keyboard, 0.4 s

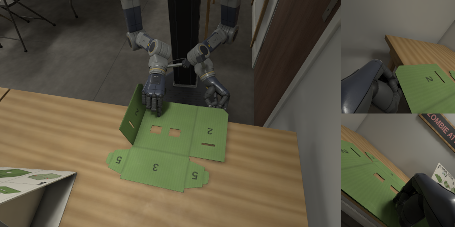R -87 589 393, -10 83 -54, -5 -55 -83, 0, tips 21 44 80, 17 48 125, 6 43 74, -10 40 66, -22 39 60. L 117 618 402, -28 55 -79, -95 -1 32, 0, tips 21 -44 80, 18 -46 124, 6 -44 75, -10 -40 66, -22 -39 60. Base. Camera 601, -6 83 55, 100 7 0

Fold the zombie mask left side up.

L> r35 s2 k2 e6 l4
